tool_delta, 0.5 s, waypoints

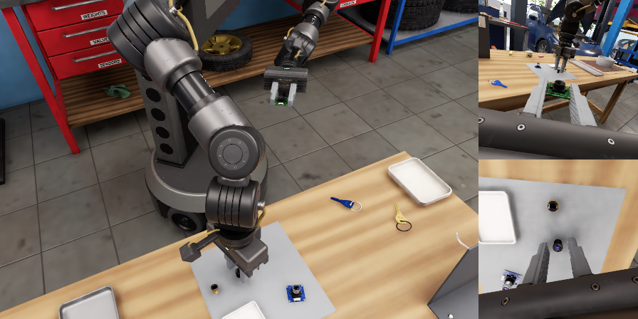R -27 648 352, 0 100 0, -67 0 74, 28. L 82 539 741, -20 0 -98, -98 0 20, 31. Camera 1393, -3 71 71, 100 4 0

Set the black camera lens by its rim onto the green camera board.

R501499499500500500493 L500499499500500500494
